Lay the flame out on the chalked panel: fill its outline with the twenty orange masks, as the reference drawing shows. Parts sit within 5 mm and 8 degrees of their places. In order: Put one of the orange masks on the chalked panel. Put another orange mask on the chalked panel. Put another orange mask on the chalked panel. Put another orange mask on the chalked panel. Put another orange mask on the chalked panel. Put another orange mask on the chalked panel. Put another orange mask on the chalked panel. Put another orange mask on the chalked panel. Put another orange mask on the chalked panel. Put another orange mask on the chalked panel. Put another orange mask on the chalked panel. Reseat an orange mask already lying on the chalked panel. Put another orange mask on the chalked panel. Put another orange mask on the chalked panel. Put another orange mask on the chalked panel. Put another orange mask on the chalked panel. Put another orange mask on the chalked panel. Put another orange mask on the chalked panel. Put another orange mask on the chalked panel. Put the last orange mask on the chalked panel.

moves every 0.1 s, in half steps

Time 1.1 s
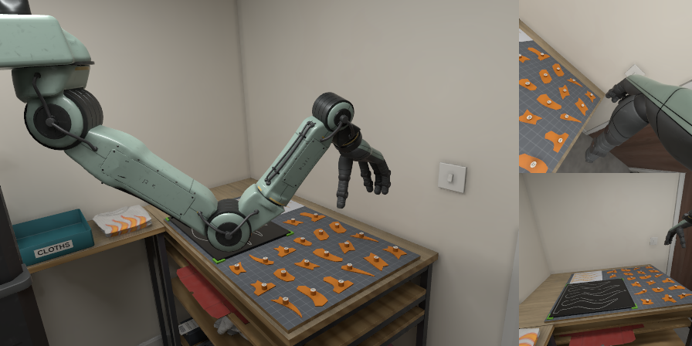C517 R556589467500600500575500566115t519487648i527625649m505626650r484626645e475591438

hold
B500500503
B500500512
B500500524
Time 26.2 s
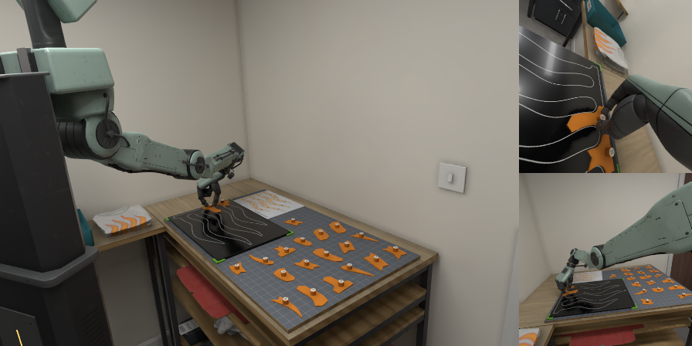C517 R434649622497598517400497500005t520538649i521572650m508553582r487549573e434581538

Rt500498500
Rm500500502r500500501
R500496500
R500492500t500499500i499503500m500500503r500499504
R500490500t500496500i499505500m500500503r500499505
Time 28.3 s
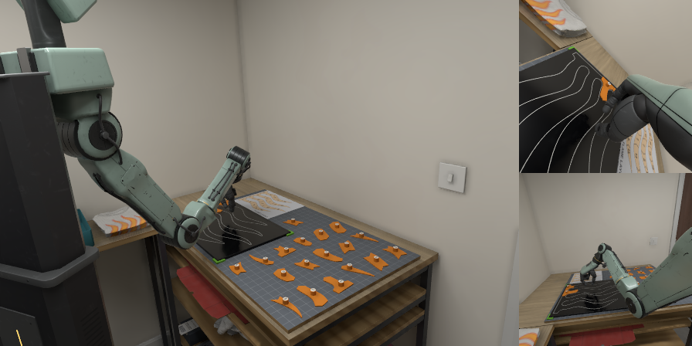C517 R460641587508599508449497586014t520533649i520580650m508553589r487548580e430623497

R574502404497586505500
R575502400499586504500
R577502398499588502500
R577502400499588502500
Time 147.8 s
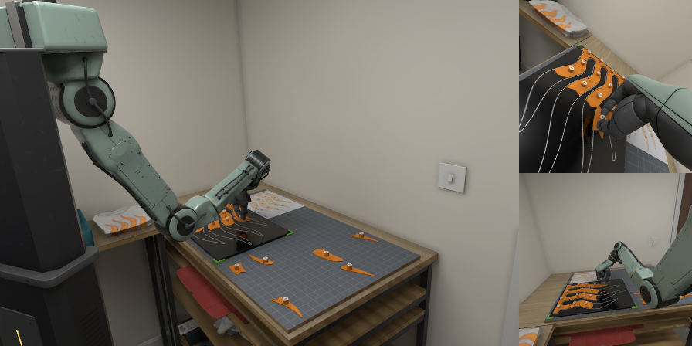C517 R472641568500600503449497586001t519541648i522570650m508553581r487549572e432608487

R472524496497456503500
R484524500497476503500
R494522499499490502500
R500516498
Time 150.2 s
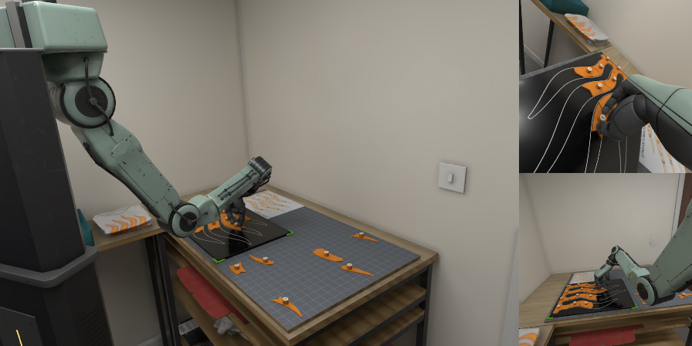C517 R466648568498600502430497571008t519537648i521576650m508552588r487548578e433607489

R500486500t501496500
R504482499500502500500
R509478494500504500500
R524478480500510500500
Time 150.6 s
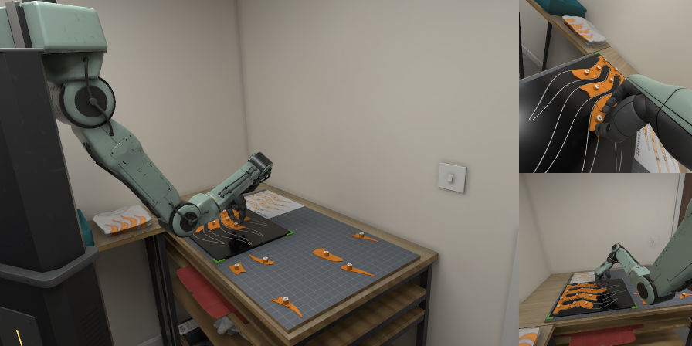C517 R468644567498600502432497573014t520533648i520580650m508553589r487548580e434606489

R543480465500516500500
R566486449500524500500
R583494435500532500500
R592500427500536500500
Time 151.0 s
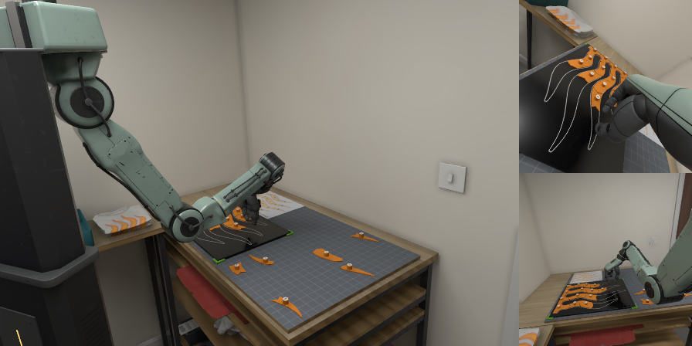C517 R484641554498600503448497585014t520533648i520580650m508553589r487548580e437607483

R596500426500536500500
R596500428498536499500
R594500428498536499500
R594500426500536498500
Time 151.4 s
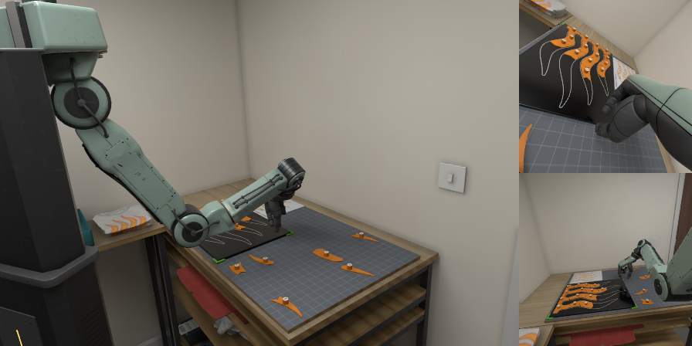C517 R505641538498600503474497596014t520533648i520580650m508553589r487548580e442607475

R596500426500536498500
R596500426498536499500
R596500426498536499500
R594504428500536498500
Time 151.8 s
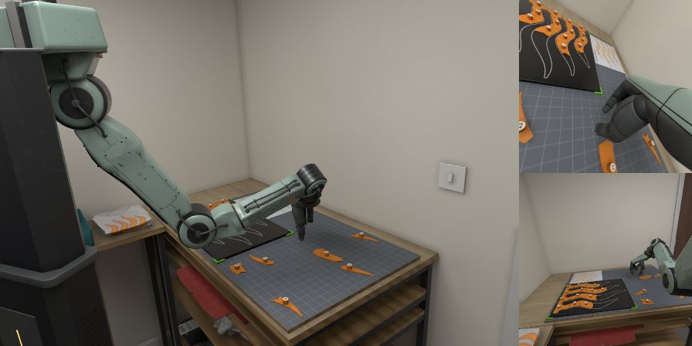C517 R526641522499600503501497600014t520533648i520580650m508553589r487548580e450604468

R591506431500534498500
R578512438500530498500
R563516452499524496500
R539518472498516499500
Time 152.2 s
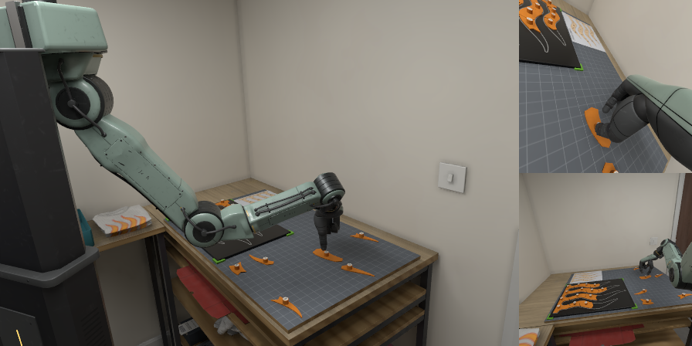C517 R542644509500600503522497597014t520533648i520580650m508553589r487548580e456601463

R518516490498508499500
R507514496
R502510500
hold
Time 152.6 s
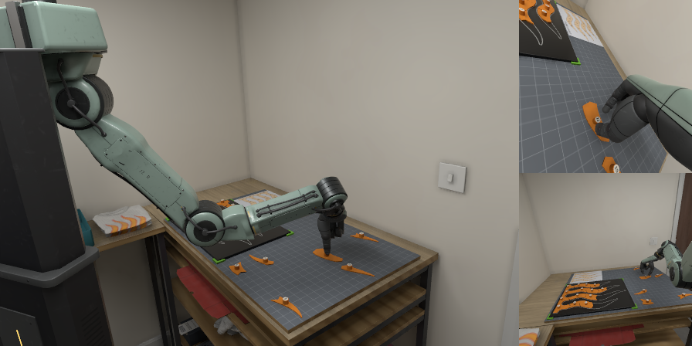C517 R544647508500600502524498597014t520533648i520580650m508553589r487548580e457600463

hold
R498500500
hold
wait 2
R498508500i500499500
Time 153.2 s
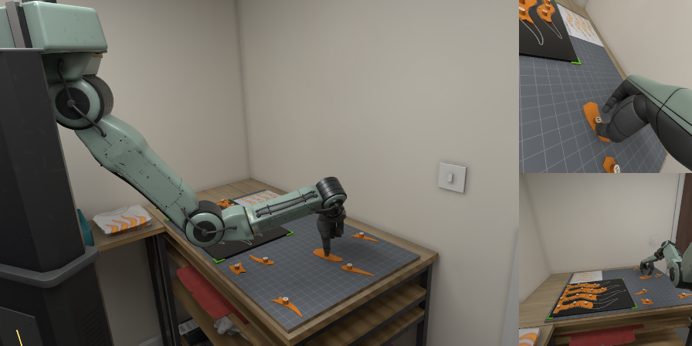C517 R543647508501600502524498597014t520533648i520580650m508553589r487548580e457601463

R497518503t500504499i500495499m500500499r500500499
R497520503t500501500i500498500m499500501r500500501
R498514500t500504500i501496500r500500501
R498508500t500506501i501496501r500500501
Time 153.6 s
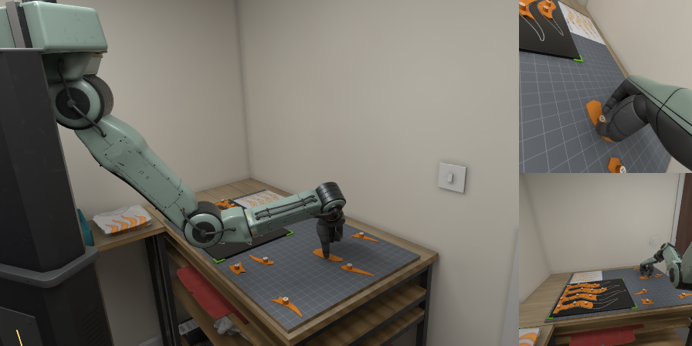C517 R543651509500600502524498597009t520536648i521576650m508552590r487548580e456601463

R500506500t500508500i501495500
Rt500504500i500494500
Rt500501499i500496499m500500499r500500499
Rt500502499i500496499m501500496r500500497
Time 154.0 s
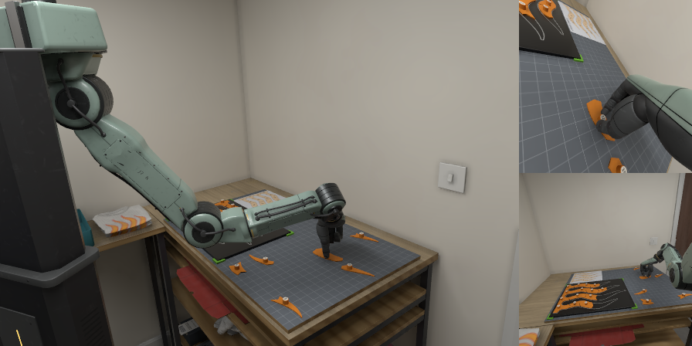C517 R543651509501600502524498597004t520539649i521572650m507553589r487548580e456601463

Rt500505499i501494498r500500496
R500498500t500506499m500500496
R500492500m500500496r500500496
R500480500m500500496
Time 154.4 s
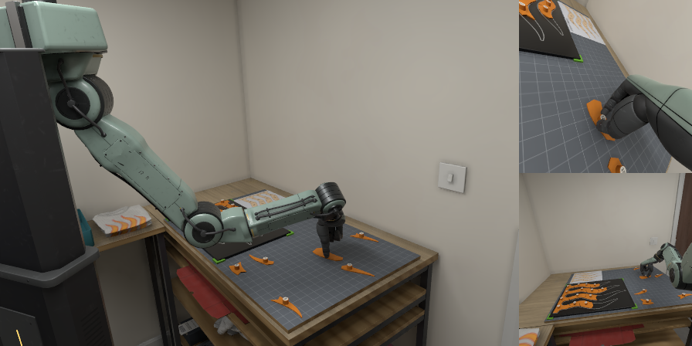C517 R543651509500600502524498597003t520540649i522571650m508553585r487548576e456601463

R497468503m500500497r500501497
R491460506
R471460515
R447464527
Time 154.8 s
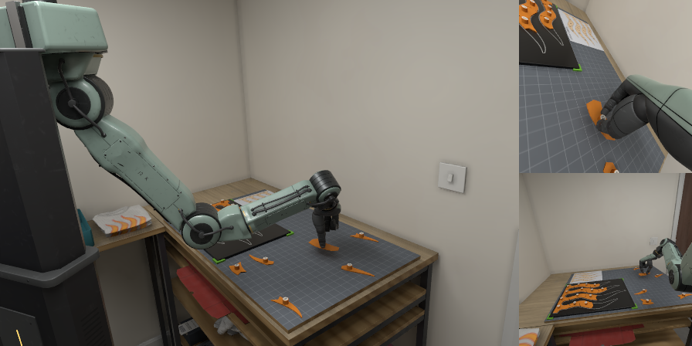C517 R538642511501600502524498597002t519540649i522571650m508553582r487549573e454602463

R421478541500498502500
R403488552
R393496558500498500500
R389500559500498500500
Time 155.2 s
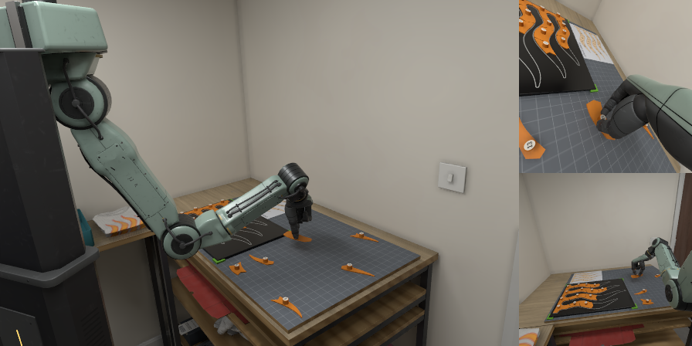C517 R517639523501600502523498597002t519540649i522571650m508553582r487549573e439610466

R386502558500498502500
R388500557500498502500
R391500559500496502500
R391500559
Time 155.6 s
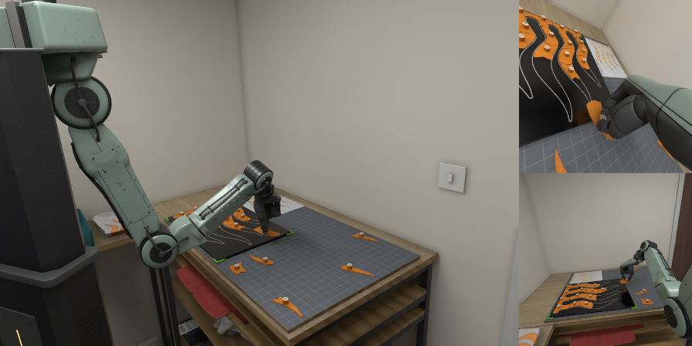C517 R492639535501600502521498598002t520540649i522571650m508553582r487549573e422616466

R391500559
R388502557502498501500
R390506557
R394510556500498502500
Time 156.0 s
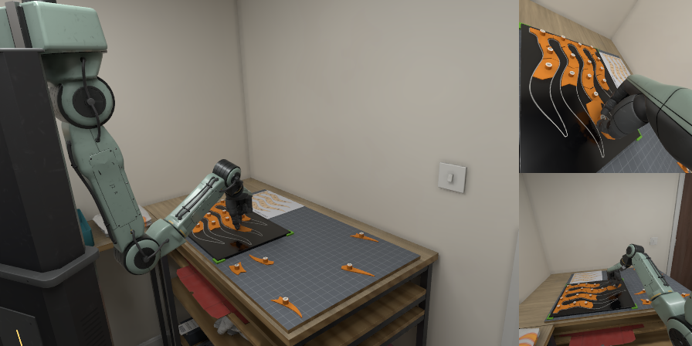C517 R467640548501600502521498598002t520540649i522571650m508553582r487549573e409618463

R409518548
R429524537502498501500
R456526523
R478526511
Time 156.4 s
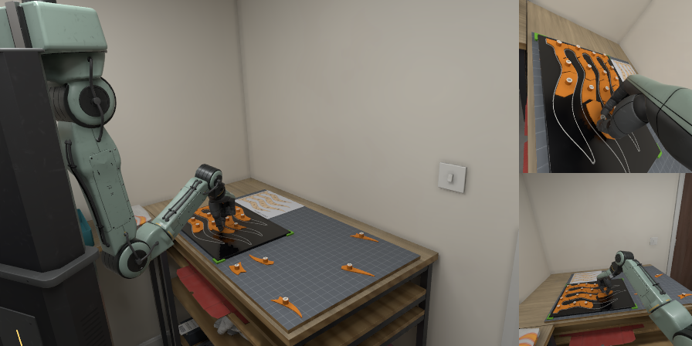C517 R454645555501600502520498598002t520540649i522571650m508553582r487549573e403619460

R493520504
R500514500
R502510500
R500508500
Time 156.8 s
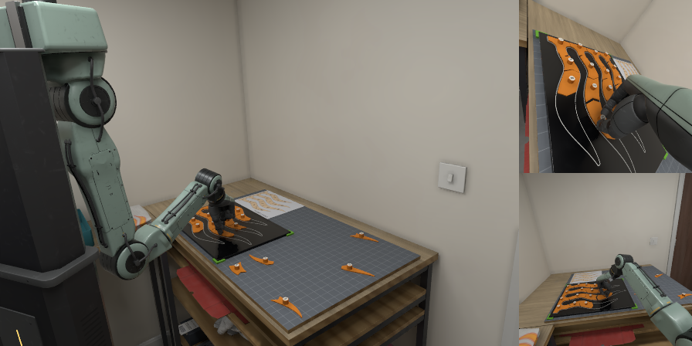C517 R453649556500600503520497598002t520540649i522571650m508553582r487549573e402619459

hold
hold
R499500502500498500500
R497500507500496500500t501503499i500497499m500500499r500500499
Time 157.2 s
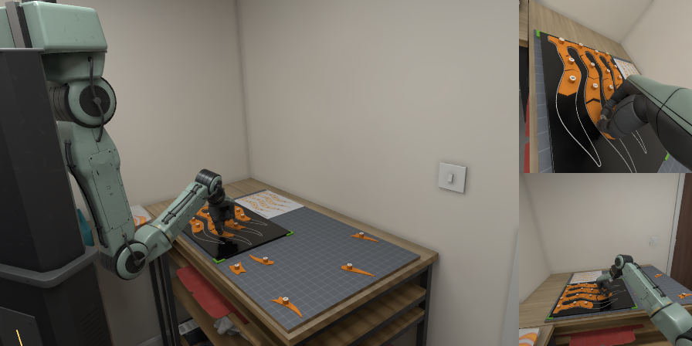C517 R453649556500600503519497598002t519541649i522570650m508553582r487549573e402619459

R499500506500496500500t500501500i500499500
R500500502t500499500i500501500m500500501r500500501
Rm500500501r500500501
Rt500499500i500501500
Rt500499500i500501500
Rt500497500i500503500
hold
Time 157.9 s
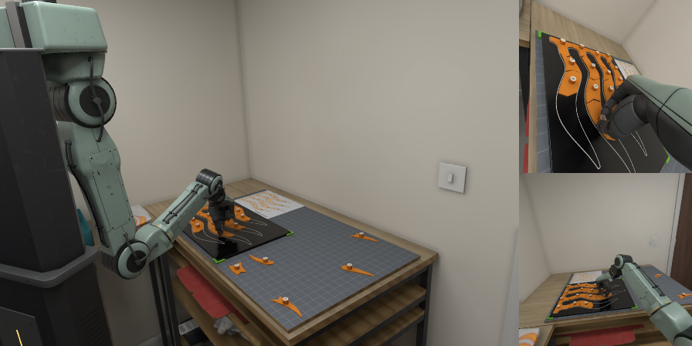C517 R453649557500600503517497598006t519538649i522573650m508553582r487549573e403619460

Rm500500501r500500501
Ri499502500m500500503r500499503
Rr500499505
R500496500m500500503r500499505
R500492500t500499500i499502500m500500503
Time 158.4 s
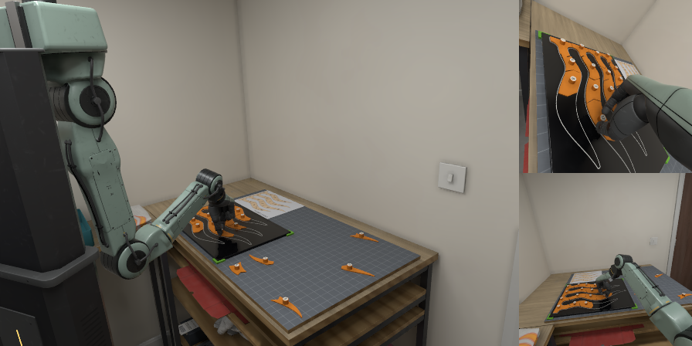C517 R453649557500600503517497598009t519537649i521576650m508553585r487548578e403619460

R500490500t500496500i499504500
R500488500m500500503
R501482498
R504476489500502502500i500501500r500500501
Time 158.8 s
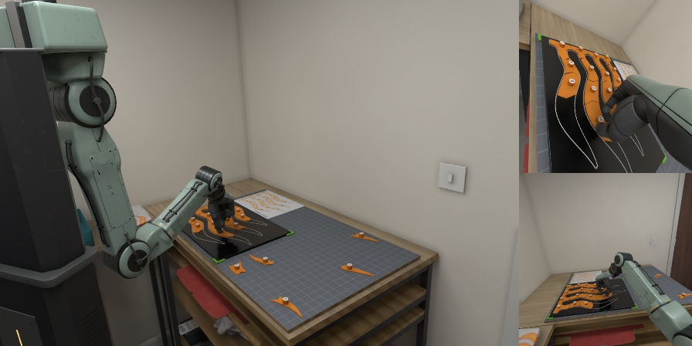C517 R453646556500600503517497598014t519533649i520579650m508553589r487548579e403619460

R511476467501506504500
R519480442501510504500
R527486414501512506500
R534494393500516508500
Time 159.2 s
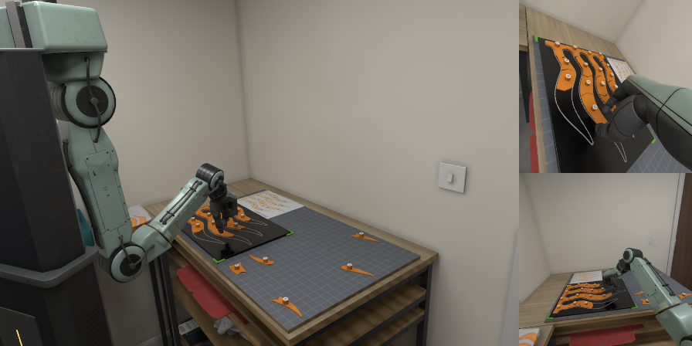C517 R457641544497600504524497597014t519533649i520580650m508553589r487548580e400619456

R536500391500518510500
R534502393502516508500
R531502398502516508500
R530506402500514508500
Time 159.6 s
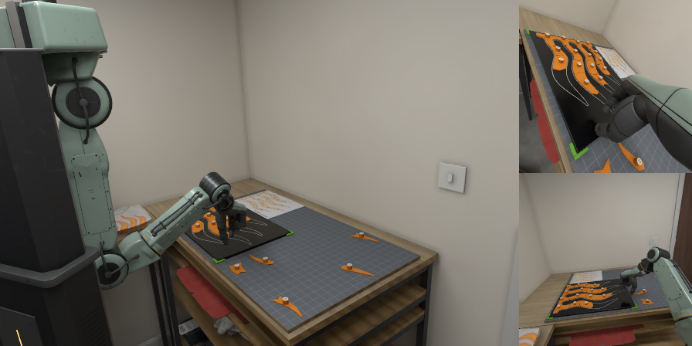C517 R464641521491599508537496593014t519533649i520580650m508553589r487548580e392619451

R531508406499514506500
R530512411499514506500
R527516415499512506500
R520520438499510506500
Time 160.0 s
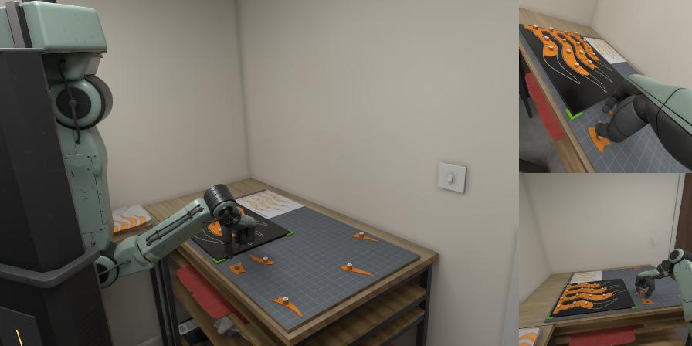C517 R470643501487599511546497589014t519533649i520580650m508553589r487548580e389619452

R511520467
R503516487498502500500
R501512496
hold
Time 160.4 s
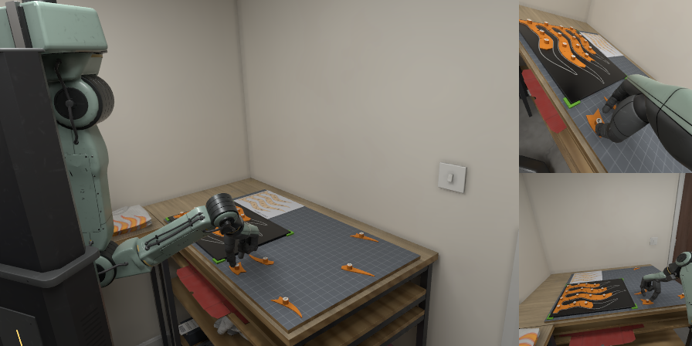C517 R472647496486598511549497587014t519533649i520580650m508553589r487548580e388619453

R500502500
hold
hold
R499510502t500502500i500497500
R497518503t500503499i500497499r500500499
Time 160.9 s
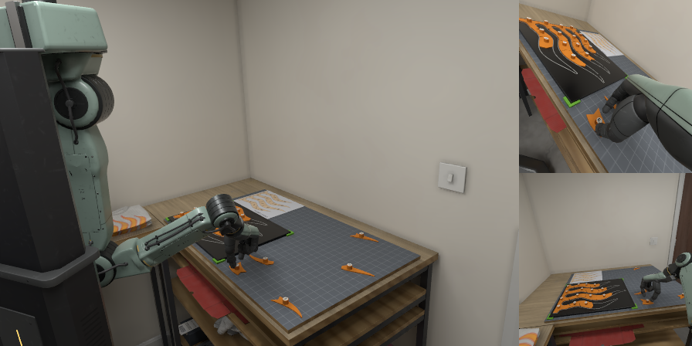C517 R472648496486598510549498587014t519533649i520579650m508553589r487548580e388619453

R499518502t501505499i501495499m500500497r500500497
R500514500t500502500i500498500m500500501r500501500
R500510500t500504501i500498501r500500501
R500506500i500498501
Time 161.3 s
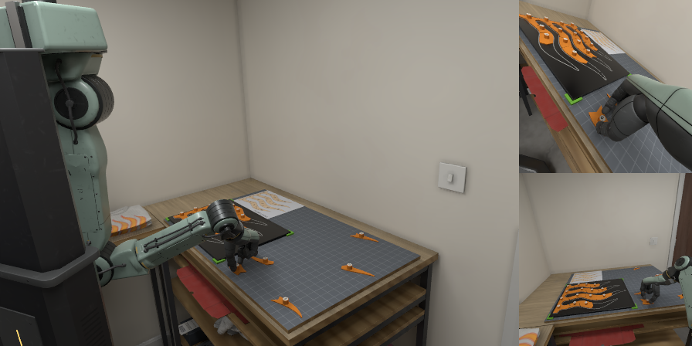C517 R472651497486598511549498587008t520537648i521576650m508553589r487549579e387619452

Ri501495500
Rt500505500i501495500
Rt500503499i500497499m500500499r500500499
Rt500504498i500497498m500499496r500500497
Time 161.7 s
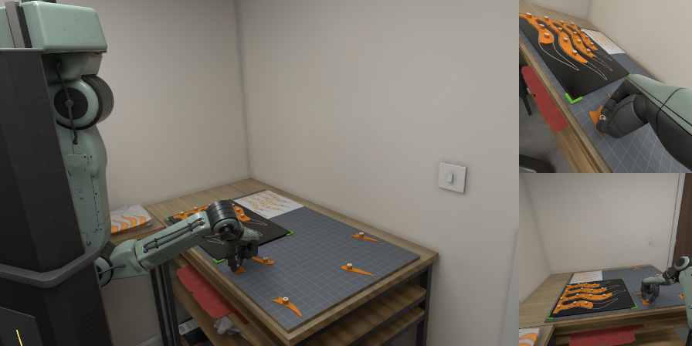C517 R471651497486598510549498587004t520539649i521571650m508553590r487548580e387619452

R500500500t500506498i500494498r500500496
R500492500i501494499m500500496
R500480500m500500496r500500496
R499468502m500500496
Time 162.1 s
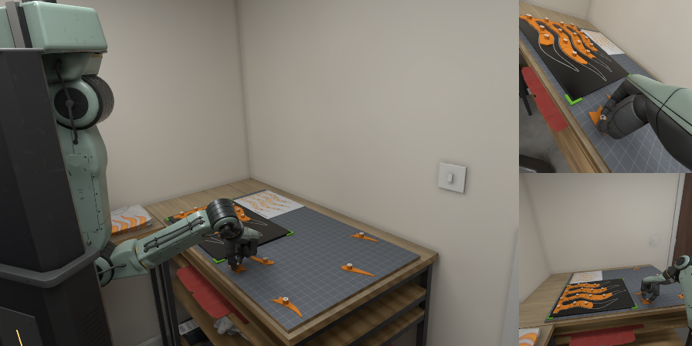C517 R471650497486598510549498587002t519540648i521571650m508552585r487548576e387619452

R496460509m500500497r500501497
R484460526
R469466544
R457478563500498500500
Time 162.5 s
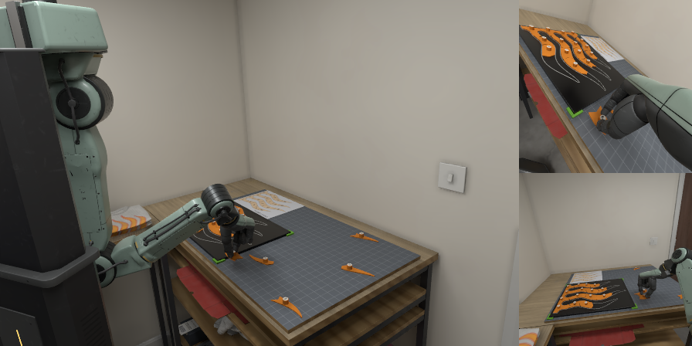C517 R468641502486599510549498587002t519540648i522570650m508552582r487549572e388619451

R450488577
R448496582502498501500
R449500580502498501500
R450500577
